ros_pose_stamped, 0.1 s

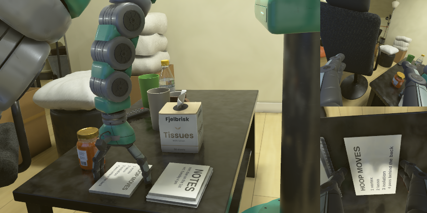R 504 281 15, 1 0 -100, 99 -12 1, 122, tips 0 -71 145, 12 68 147, -12 68 147. L 686 522 294, 61 -79 -7, -78 -61 15, 126, tips 0 75 145, 12 -74 147, -12 -74 147. Camera 206 982 418, 24 -93 -29, -97 -22 -9
right_pose: {position: {x: 0.5035, y: 0.2810, z: 0.0146}, orientation: {x: 0.749, y: 0.662, z: 0.002, w: 0.003}}
right_gripper: {position: 0.1216}
right_thumb: {thumb_x: 0.0000, thumb_y: -0.0707, thumb_z: 0.1454}
right_index: {index_x: 0.0115, index_y: 0.0680, index_z: 0.1470}
right_middle: {middle_x: -0.0115, middle_y: 0.0680, middle_z: 0.1470}
left_pose: {position: {x: 0.6857, y: 0.5224, z: 0.2942}, orientation: {x: 0.678, y: -0.274, z: 0.587, w: 0.347}}
left_gripper: {position: 0.1261}
left_thumb: {thumb_x: 0.0000, thumb_y: 0.0751, thumb_z: 0.1454}
left_index: {index_x: 0.0115, index_y: -0.0741, index_z: 0.1465}
left_middle: {middle_x: -0.0115, middle_y: -0.0741, middle_z: 0.1465}

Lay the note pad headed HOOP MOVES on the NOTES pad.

right_pose: {position: {x: 0.5033, y: 0.2810, z: 0.0146}, orientation: {x: 0.749, y: 0.662, z: 0.003, w: 0.003}}
right_gripper: {position: 0.1214}
right_thumb: {thumb_x: 0.0000, thumb_y: -0.0697, thumb_z: 0.1458}
right_index: {index_x: 0.0115, index_y: 0.0690, index_z: 0.1460}
right_middle: {middle_x: -0.0115, middle_y: 0.0685, middle_z: 0.1465}
left_pose: {position: {x: 0.6859, y: 0.5223, z: 0.2941}, orientation: {x: 0.678, y: -0.274, z: 0.587, w: 0.347}}
